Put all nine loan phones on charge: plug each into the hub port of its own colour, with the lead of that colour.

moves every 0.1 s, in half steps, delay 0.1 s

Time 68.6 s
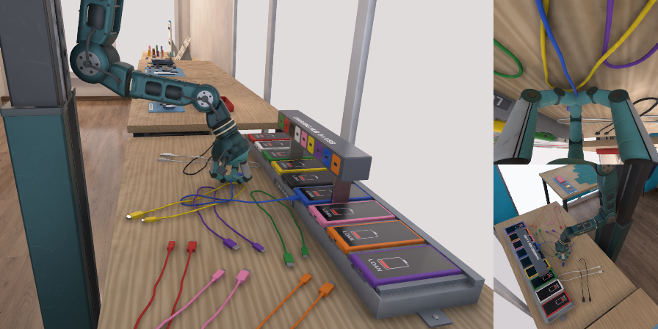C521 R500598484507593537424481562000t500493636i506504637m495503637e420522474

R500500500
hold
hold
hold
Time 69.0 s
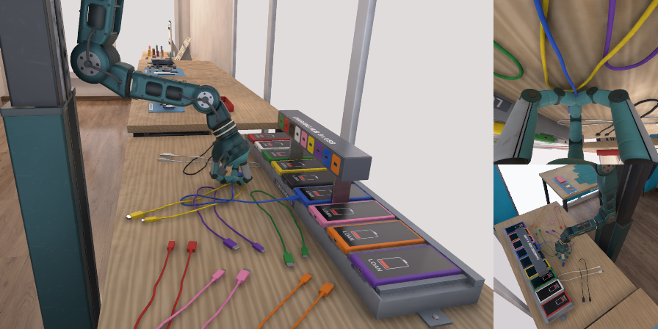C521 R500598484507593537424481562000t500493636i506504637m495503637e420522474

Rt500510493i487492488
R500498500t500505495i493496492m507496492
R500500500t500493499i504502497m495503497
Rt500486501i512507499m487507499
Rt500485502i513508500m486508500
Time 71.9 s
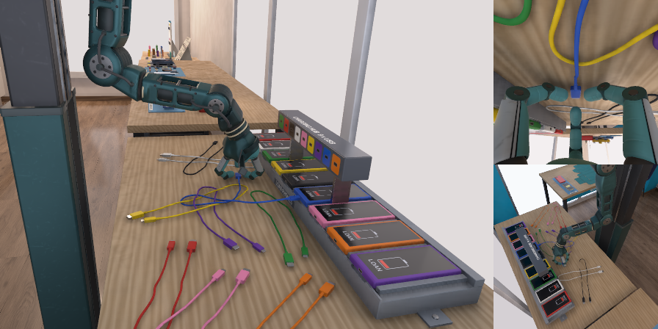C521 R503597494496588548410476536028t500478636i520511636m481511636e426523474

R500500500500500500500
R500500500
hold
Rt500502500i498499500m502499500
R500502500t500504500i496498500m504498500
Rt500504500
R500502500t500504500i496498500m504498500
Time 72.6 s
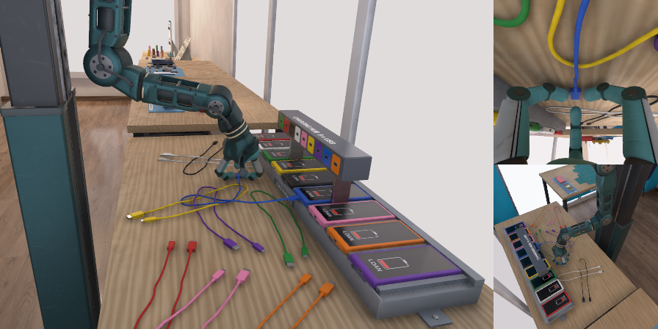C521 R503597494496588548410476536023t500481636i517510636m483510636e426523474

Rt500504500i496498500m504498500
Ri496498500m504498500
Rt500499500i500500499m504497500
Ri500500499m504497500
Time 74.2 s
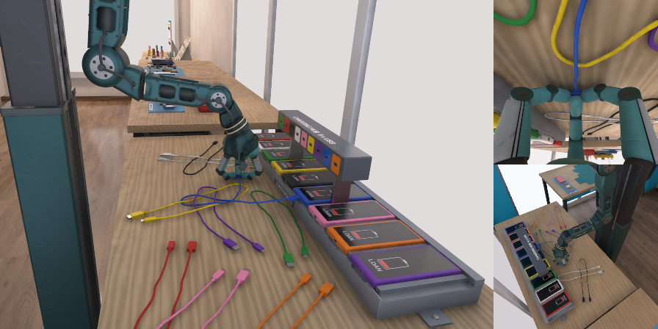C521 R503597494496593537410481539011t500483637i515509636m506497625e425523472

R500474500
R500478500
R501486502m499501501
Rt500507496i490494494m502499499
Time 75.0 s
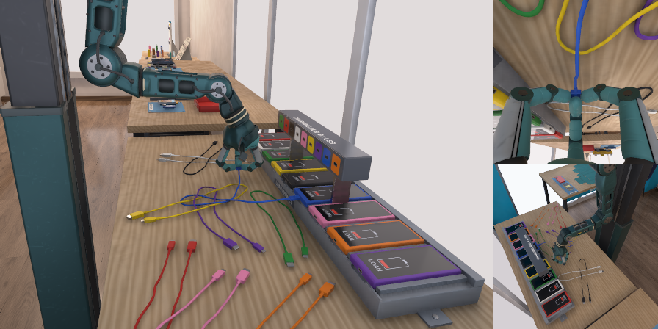C521 R503592494496593537410481538009t500483637i515509637m503499629e425523472

R501476497t500510494i487493491m501499499
R502454495500504500500t500510493i486492490m503498497
R504434475500520500500t500511493i485492490m505497497
R509422452500540500500i485492489
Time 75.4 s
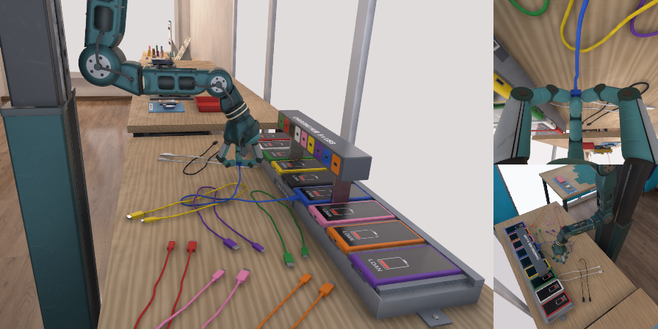C521 R504585493498593538411481541009t500483637i515509637m503498629e423523473

R512416437500554500500t500512492i484491488
R516418431500560500500t500514490i481490485m504498497
R520426425501562502500t500516488i479488482m505497495
R527436419499562503500t500518486i477487479m506496493
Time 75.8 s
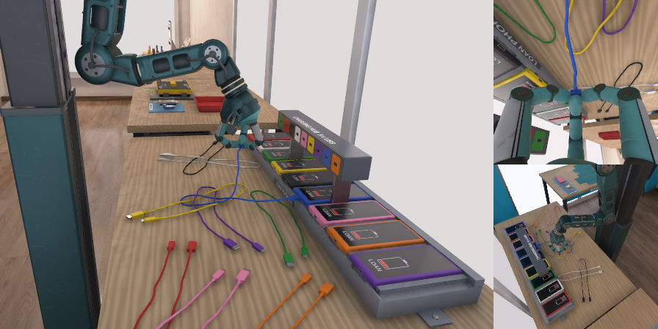C521 R507568480512592536433481571012t500483637i515509637m507496626e423523475

R535454412499560503500t500520485i475486476m506496493
R544470406500558500500t500521483i473485473m506497494
R549478403500556500500m503498498
R548482401501556502500t500521482m501499501
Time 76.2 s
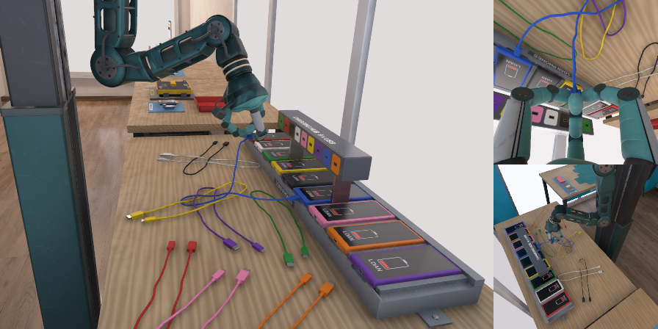C521 R514559461526592528469480593017t500484637i515509637m514492619e435525476

R547482403501556502500
R547482405500556500500
R551488410498554501500
R553498422498548501500
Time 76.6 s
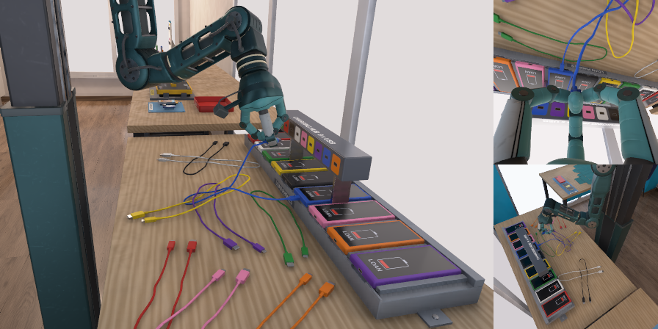C521 R525555440535592517508479597017t500484637i515509637m514492621e452524470

R553516456498530501500
R549532487500514500500
R542530506
R533518510
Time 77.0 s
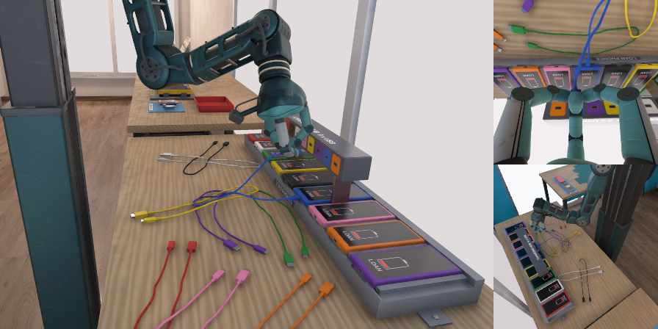C521 R535560432537592510527479594017t500484637i515509637m514492621e461522466

R519506506t500520484i474486476m499501501
Rt500516487i477488481m496503504
Rt500513490i481490486m492505507
Rt500511492i484492489m491505508
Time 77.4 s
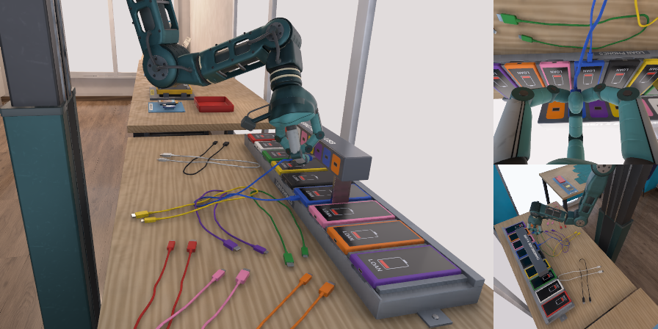C521 R539561433537592510526479594016t500484637i515509637m512493623e462522466

Ri484492488
Ri484492488m497502502
Ri484492488
Ri484492488
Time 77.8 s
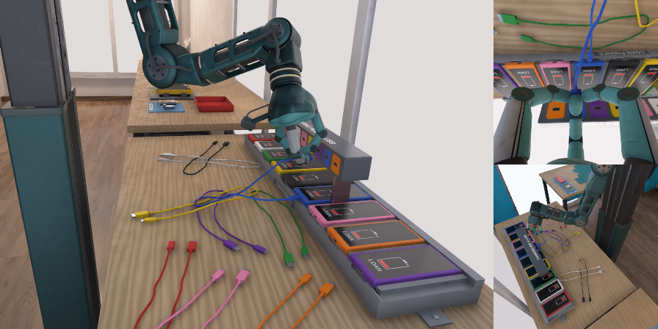C521 R539561433537592510526479594010t500484637i515509638m505497628e462522466

R503500501i484492488
R515500505499500504500i484492488
R529500509501502508500i484492488
R532498508i484492488
R525500506i484492488
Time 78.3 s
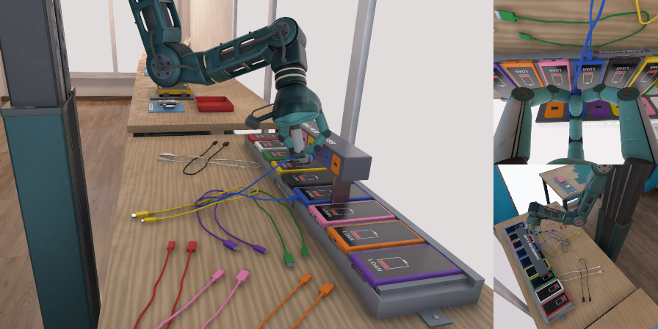C521 R542561434534593510528480594010t500484637i515509638m505497628e468520465

R518500504i484493488
R514500504500500500500i484492488
R510500503t500513491i481491485m500500501
R510500503t500515489i479489482m500500501
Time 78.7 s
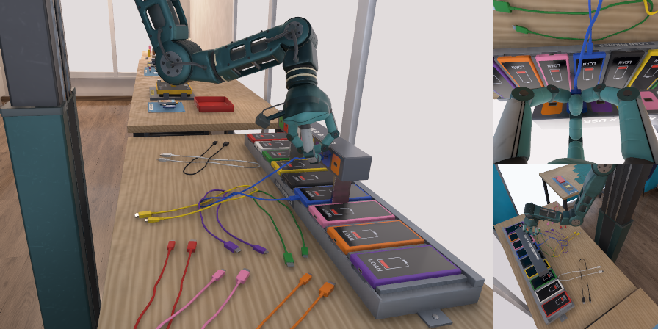C521 R545561435534594510528480594012t500484637i515509638m507496626e470519465

Rt500517487i476488479m502499499
Rt500519485i474487476m503498498
Rt500521483i473485473m504498497
R504500501t500522482i472485471
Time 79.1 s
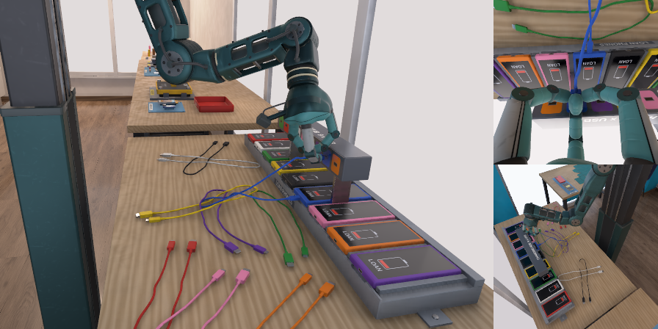C521 R546561435534594510528480594014t500484637i515509637m510494624e470519465

R496500499i472485471m505497494
R489500498i472485471
R485500499t500520482i473486473m501499498
R487500498t500517486i477488479m495503505
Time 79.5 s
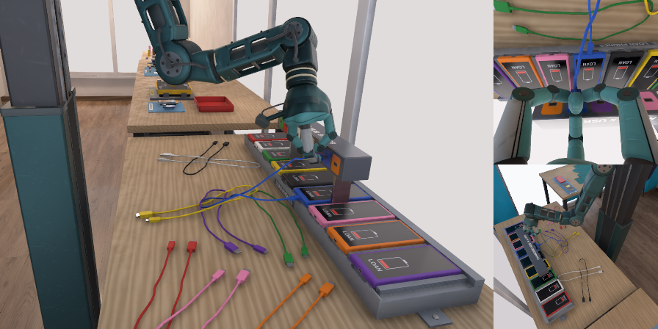C521 R544561435534594510528480594017t500484638i516509637m515492619e468520465

Rt500513489i480490484m491505509
Rt500511491i483492487m490506510
Ri483492487m494504506
Ri483492487m497502502
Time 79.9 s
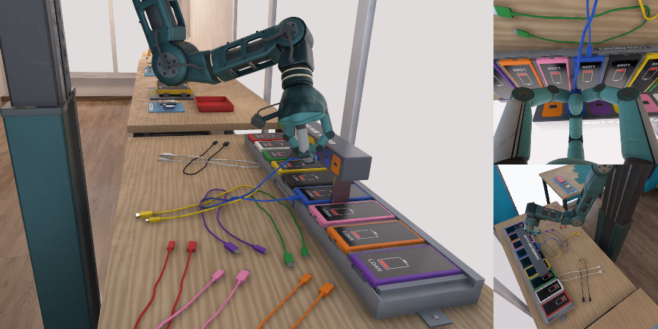C521 R543561435534594510528480594011t500484637i515509638m506496627e468520465

Rt500511492i483492487
Ri483492487m501500499
Ri483492487
R507498502i483492487
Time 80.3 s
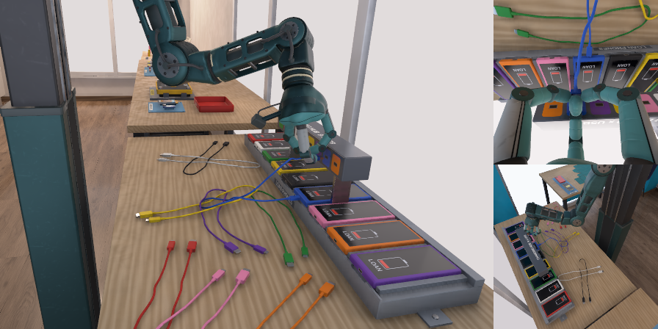C521 R543561435534594510528480594010t500484637i515509638m505497628e468520465

R514498504497500499500i483492487
R517500505i483492487
R514500504i483492487
Rt500512491i482491485
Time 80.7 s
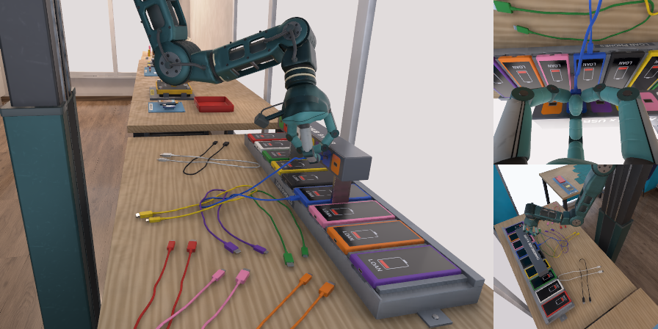C521 R545561435534594509528481594012t500484637i515509638m507496626e469519465

Rt500514489i479490482m500500501
R507502502t500516487i477488479m502499499
Rt500518485i475487476m503498497
Rt500520483i473486473m504498496
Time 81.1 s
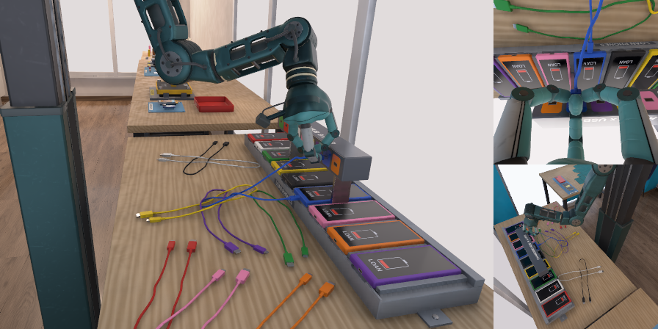C521 R546561435534594509528481594013t500484637i515509637m509495625e470519465

Rt500522481i471485470m504498497
Rt500523480i470484468m507496493
R507498502t500524479i469483466m506496493
Rt500524478i469483465
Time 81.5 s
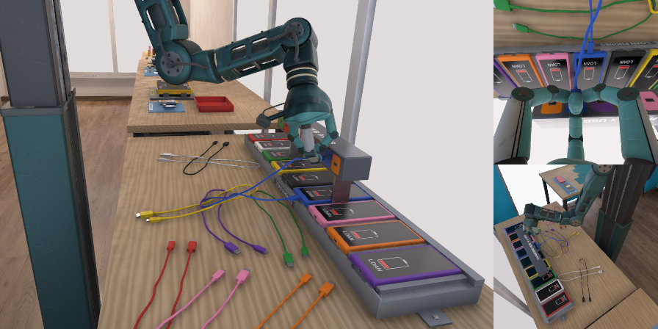C521 R546561435534594509528481594017t500484637i516509637m514492620e470519465

R507500502i469483465m501499499
Ri469483465m499500503
hold
Ri469484466m499500502
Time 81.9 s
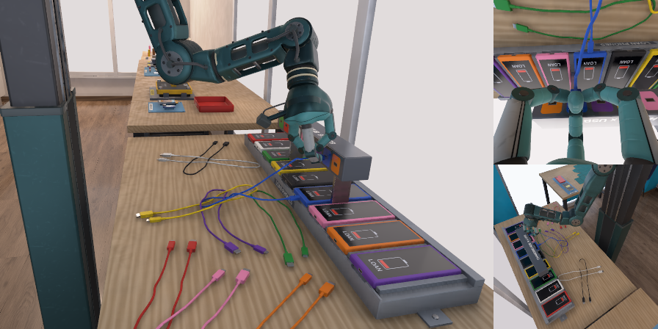C521 R546561435534594509528481594019t500484638i516509637m516491619e470519465

R510500503i469484465m500500499
R512500504i469484465
R517498505i469483465
R517498505i469484465
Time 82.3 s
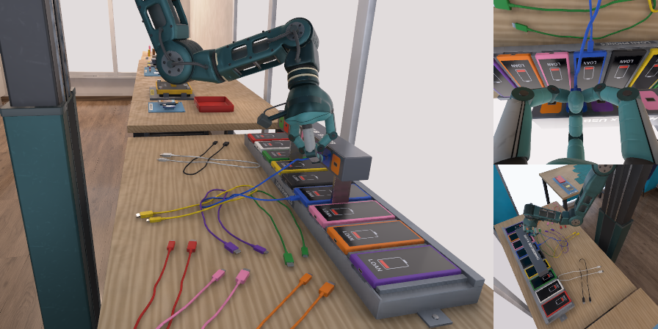C521 R546561435534594509528481594019t500484638i516509637m516491618e471519465

Ri469484465
Ri469484466
Rt501524477i469484466
Ri469484466
Ri469484466
Ri469484466
Ri469484466
R513496502i469484466
R514494504i469484466
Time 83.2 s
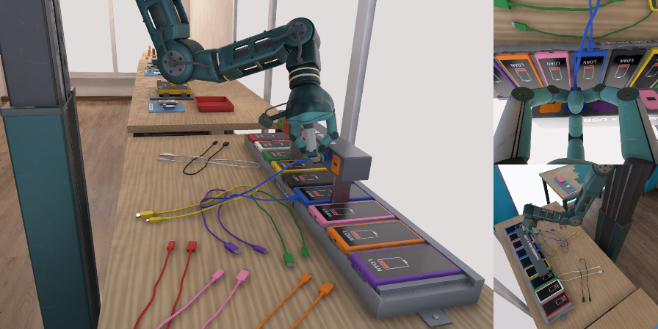C521 R547561435533594509528481594019t500484638i515509637m516491618e471519465

R516494503i469484466
R518496504t501524476i469484466
R521496505i469484466
Ri469484466
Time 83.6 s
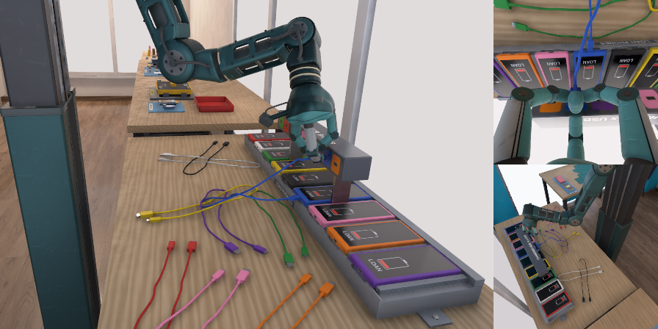C521 R547561435533594509529481594019t500484638i515509637m516491618e472519465

R523496505i469484466
Ri469484467
Ri469484467m499500501
Rt501524476i469484467m498501504
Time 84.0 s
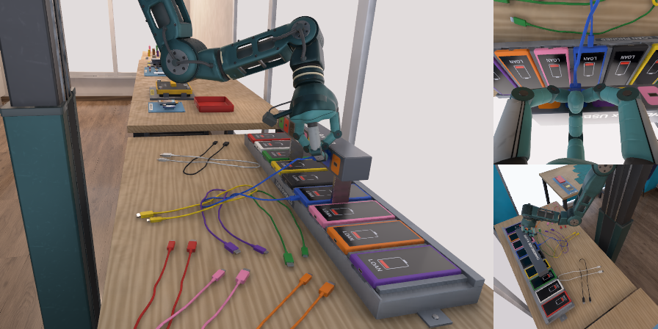C521 R549561436534594509528481594019t500484638i515509637m517490616e472518465

Rt501524476i469484467m497502505
Rt501524476i469484467
R507500502i469484467
R505500502501500496500t501524475i469484467m497502505
R503500501502500489500t501524475i469484467
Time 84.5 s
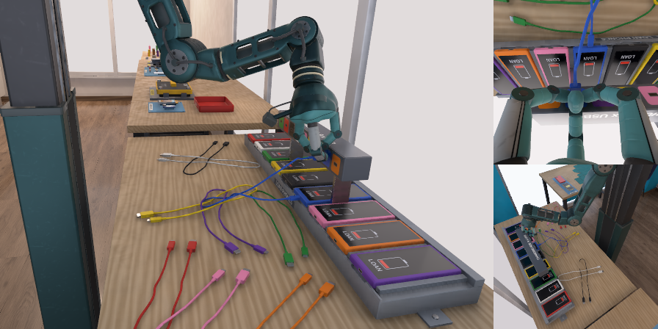C521 R549561436534593509528481594019t500484638i515509637m517490617e472519465

R502500499504500480500t501524475i469484467
R500500500505498473500t501524475i469484467m498501503
R500498500506498468500t501524475i469484467m499501501
R500498500506498464500t501524476i469484467m502499496
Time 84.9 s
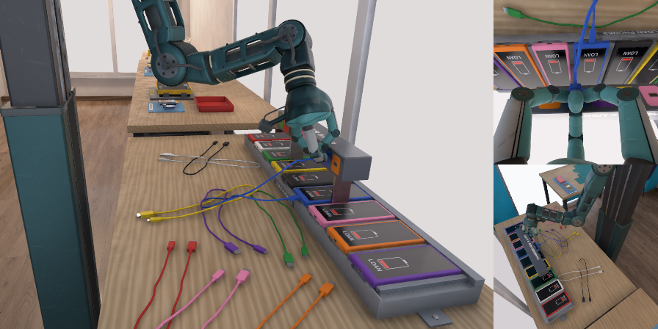C521 R549561436548587512524474594018t500484638i515509637m515491620e463522466

R498498501508498461500t501524476i469484467
R498498501508500461500i469484467
R498498501508500463500i469484467m500500501
R498498501506498464500i469484467
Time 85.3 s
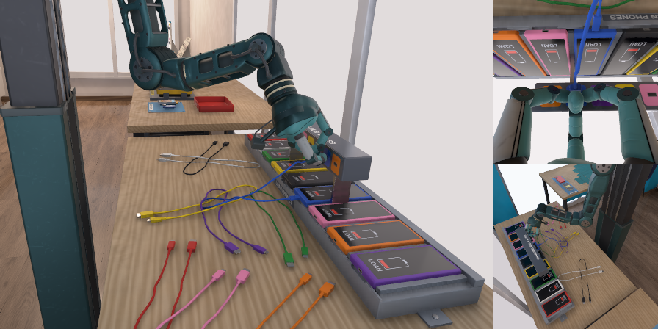C521 R548560436569571516515464592019t500484638i516509637m517490617e450524470

R498498501507498466500i469484467
R498500501507498470500i469485467
R500500500505500477500i469485467
R500500500503500484500i469485467m500500499
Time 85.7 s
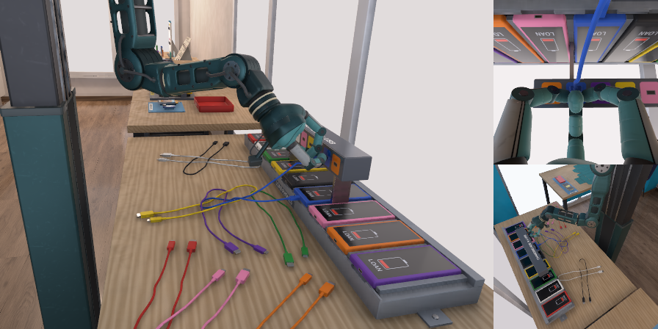C521 R548559436583552521505457590019t500484638i516509637m517490618e443525473

R501500502501500491500i469485467
Ri468485467
Ri469485467m500500501
Ri469485467
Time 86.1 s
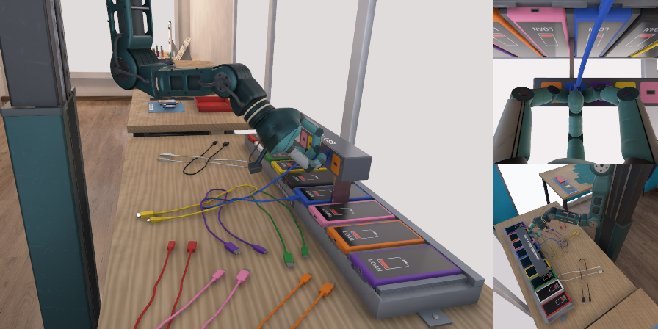C521 R548559436586547521502456590019t500484638i516509637m517490617e442525473

Rt501519483i474487477
Rt500507495i489495494m500500499
Rt500499500i500500501
Ri501501500m499501500
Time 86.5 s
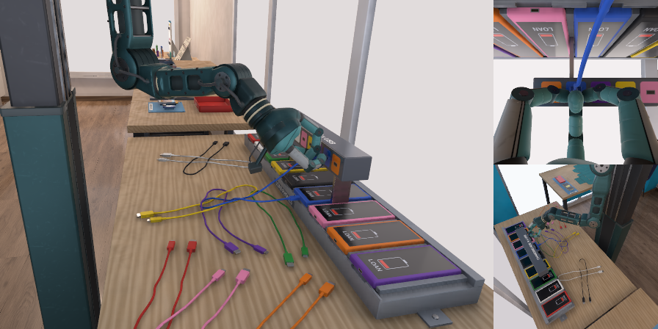C521 R548559436586547521502456590019t500484638i515509638m517490617e442525474

Rt500498500i502501500m498501501
Rt500497500i503502500m497502502
Rt500494499i505503499m491505505
Rt500493499i507504499m477513513
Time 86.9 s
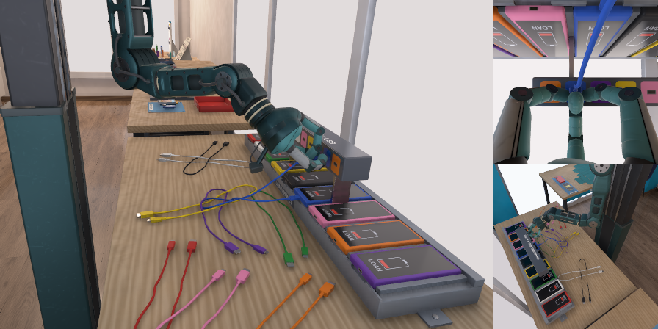C521 R548559436586547521502456590021t500480638i518510638m514492619e442525473

Rt500497499i504503499m473516515
Ri501501500m476514513
Rt500502500i498499500m484509508
Ri496498500
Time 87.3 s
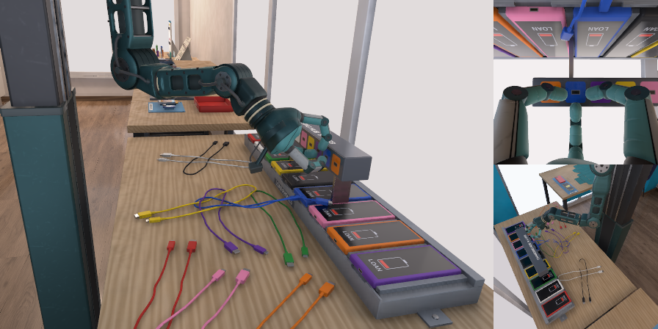C521 R548559436586547521502456590026t500477637i522512637m487508634e442525473

Rt500501500m495503502
R491498499
R482498498
R475500496499500504500
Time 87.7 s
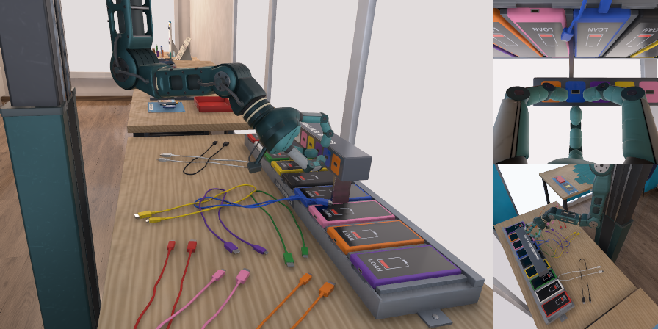C521 R546559436586547521502456590026t500478637i518511637m482510636e441525474

R475506494498500511500
R477516495497500516500
R482526496495500517500
R489520498
